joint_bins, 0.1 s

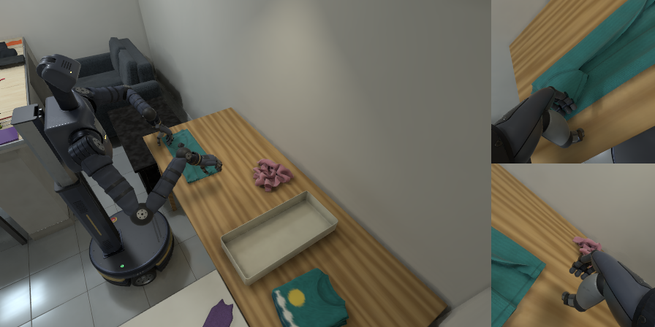R joints 23 45 -22 114 32 -72 29, 557 -273 903, 14 1 -99, 99 8 14, 40, tips 15 19 124, 21 74 125, 4 74 125, -12 75 121, -28 77 109. L joints 60 44 -82 125 48 -89 84, 400 126 847, -33 -3 -94, -94 -8 34, 40, tips 15 -19 124, 21 -74 125, 4 -74 125, -12 -75 122, -28 -76 109. Torso joints 691. Base. Camera 265 -1228 1896, 33 64 -69, 89 -46 0

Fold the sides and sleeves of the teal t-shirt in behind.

128 128 128 128 128 128 128 106 128 128 128 128 128 128 128 128 128 128 128 128 128 128 128 130 128 129 130 128 127 126 105 128 128 128 128 128 128 128 128 128 128 128 128 128 128 128 128 128 128 128
